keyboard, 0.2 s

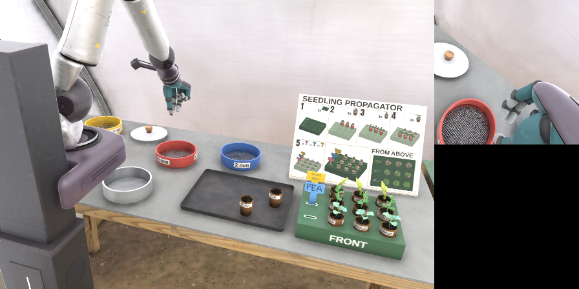R -135 443 1171, 0 100 2, 27 -2 96, 22, tips 15 29 124, 24 66 125, 7 65 125, -10 40 66, -21 39 59. Base. Camera 662, 1 44 90, 100 -3 0

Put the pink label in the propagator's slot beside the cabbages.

> a29 w19
